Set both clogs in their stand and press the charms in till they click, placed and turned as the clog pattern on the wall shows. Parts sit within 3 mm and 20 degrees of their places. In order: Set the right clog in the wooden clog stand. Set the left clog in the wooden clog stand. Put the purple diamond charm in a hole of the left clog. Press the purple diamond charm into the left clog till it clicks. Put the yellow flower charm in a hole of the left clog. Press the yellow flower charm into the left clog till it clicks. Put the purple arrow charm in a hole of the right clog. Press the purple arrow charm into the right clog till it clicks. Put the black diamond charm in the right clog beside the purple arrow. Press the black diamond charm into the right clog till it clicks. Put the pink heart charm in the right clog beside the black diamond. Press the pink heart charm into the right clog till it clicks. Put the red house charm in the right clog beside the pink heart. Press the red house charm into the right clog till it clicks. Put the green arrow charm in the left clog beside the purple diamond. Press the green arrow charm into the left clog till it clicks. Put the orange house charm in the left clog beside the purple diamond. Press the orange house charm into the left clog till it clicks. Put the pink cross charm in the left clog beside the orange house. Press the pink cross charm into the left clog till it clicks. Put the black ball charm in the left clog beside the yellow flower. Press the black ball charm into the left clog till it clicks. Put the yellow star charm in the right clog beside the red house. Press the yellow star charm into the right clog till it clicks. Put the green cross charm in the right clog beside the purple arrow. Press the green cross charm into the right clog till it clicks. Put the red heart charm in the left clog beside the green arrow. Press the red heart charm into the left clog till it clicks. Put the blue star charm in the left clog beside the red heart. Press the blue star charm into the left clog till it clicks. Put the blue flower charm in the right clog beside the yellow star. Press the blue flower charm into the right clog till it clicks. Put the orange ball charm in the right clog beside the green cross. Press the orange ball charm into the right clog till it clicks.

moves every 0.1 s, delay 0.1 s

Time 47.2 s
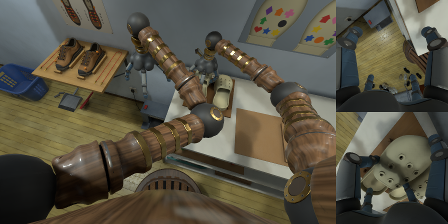C561 R558689417500600500596500471092t500444678i622501674m499556678r384500677e612613327 L474650383500600500600500496195t500610679i610500679m500390679r390500679e530605299

R499510499
R499511499
R499508499
R499508499e496500503
R499507499
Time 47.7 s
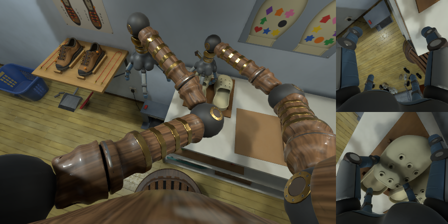C561 R558693417500600500595500470092t500444678i622501674m499556678r384500677e611615327 L474650383500600500600500496195t500610679i610500679m500390679r390500679e530605299

R500506499
R499506498m503454480
R499504498
hold
hold
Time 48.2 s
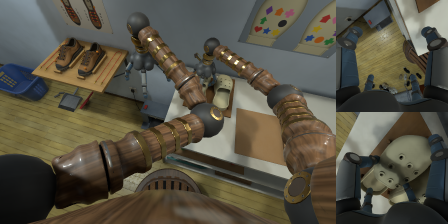C561 R558697417500600500595500470092t500444678i622501674m500556678r384500677e610616327 L474649383500600500600500496195t500610679i610500679m500390679r390500679e530605299

R499498499
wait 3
R499499499t500520494i496500502m502471491
Rt500503499i499500500m500495499
Rt500499500i499500500m500501500
Rt500499500i499500500m500501500
Rt500498500i499500501m500501500
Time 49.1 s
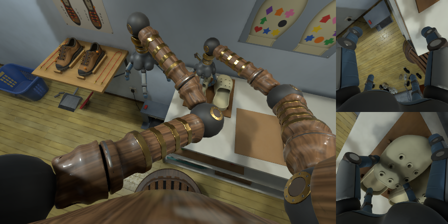C561 R558697417500600500595500470096t500442678i623500673m500558678r384500677e610616327 L474649383500600500600500496195t500610679i610500679m500390679r390500679e530605299

Rt500498500m500502500
Rt500496500m500503500
Rt500497500m500503500
Rt500499500
Rm500501500
R499496499
R500489498i498500501
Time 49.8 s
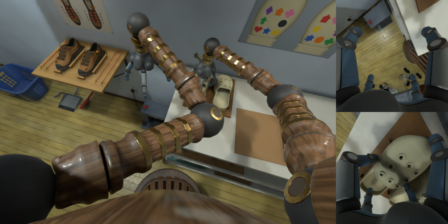C561 R558697417500600500595500470104t500439678i623500673m500562678r384500677e610616327 L474649383500600500600500496195t500610679i610500679m500390679r390500679e530605299

R500480498
R499470499t500499500i509500495r489500494
R498466499i515500491r483500491e503485507
R498472499i516500490r483500490e502486507
R499482499i514500490r484500489
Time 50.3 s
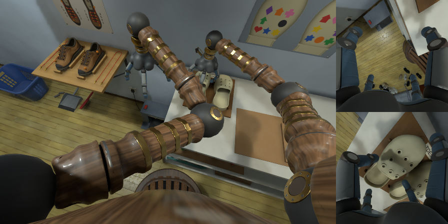C561 R558684417500600500595500470104t500438678i632500668m500562678r372500671e614611328 L474649383500600500600500496195t500610679i610500679m500390679r390500679e530605299

R499492499t500499501i510500492r486500489
Ri507500494r489500492
Ri504500496r493500495
Rr497500498
R501497498t500505500i502500499m500496501r499500499
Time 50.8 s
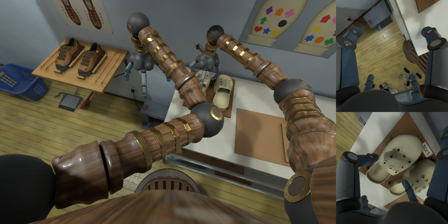C561 R558681416500600500595500470105t500437679i644500659m500562678r355500658e614610328 L474649383500600500600500496195t500610679i610500679m500390679r390500679e530605299

R505495494500498500500t500510500m500490501
R513495488500496500500t500513499m500488500
R525497479500495500500t500513499m500487499
R535498472500494500500t500513494m500487494e531504475
R540499468500494500500t500511491m500488491e534503470
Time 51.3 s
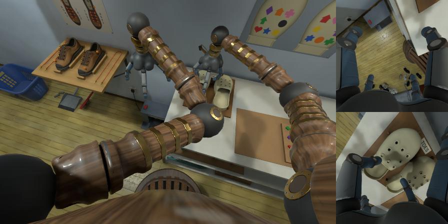C561 R564680412500600500597500475081t500450679i646500657m500551679r356500659e621611323 L474649383500600500600500496195t500610679i610500679m500390679r390500679e530605299

R541499466500494500500t500510488m500490489e533503468
R541500466499494500500t500511489m500489489e531504466
R542500466499494499500t500511493m500489492e529503465
R542499466499494499500m500489496e527501464
R542499465499494500500e526500463
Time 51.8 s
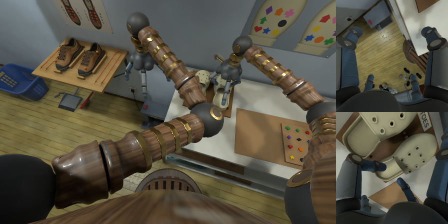C561 R586680394500600501599500487044t500469664i646500657m500532664r356500659e639613303 L474649384500600500600500496195t500610679i610500679m500390679r390500679e530605299

R542499466499494500500t500502500m500495500e524499462
R542499466499494500500t500503500m500495500e522498462
R542499466499494500500t500504500e520497462
R542501465498494500500t500504500e518497461
R542502466499494500500t500502499m500498499r498500498e516496461
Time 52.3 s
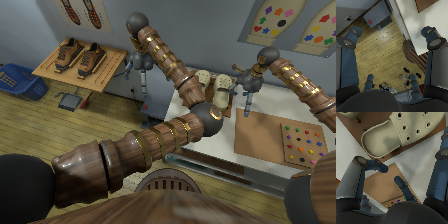C561 R610680376500600501600500499029t500475663i646500657m500523663r356500659e653613280 L474649384500600500600500496195t500610679i610500679m500390679r390500679e529605300

R542504466499494499500t500504498i497500502m500495497r500500499e514495461
R542505467499494499500t500501500i500499500m501500500r497500497e512495462
R541507467499495500500t500501501i501500499m500501501e510495462
R541508467500495500500r495500496e508496462
R541510467500494500500r495500496e506496463
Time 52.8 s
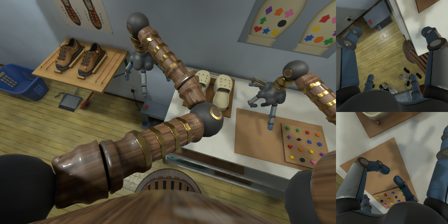C561 R633683358500600500600500510023t500478663i646500658m500521662r358500661e661611257 L474649384500600500600500496195t500610679i610500679m500390679r390500679e529605300

R541511467499494500500r497500497e504496465
R541512467499494499500r499500499e502496467
R540512467500494499500r499500499e501496468
R540513467500494500500e500496470
R540514467500494500500e499496473
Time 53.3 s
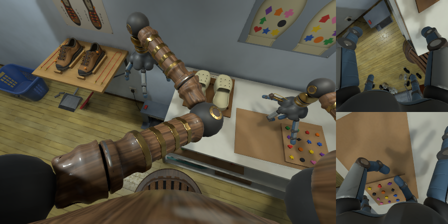C561 R656690341500600500598500522024t500478663i646500657m500522663r356500659e662609236 L474649384500600500600500496195t500610679i610500679m500390679r390500679e529605300

R539516468500494499500e499496476
R536518470500495499500
R530519475500495500500
R519518484500495500500
R509514492500497499500
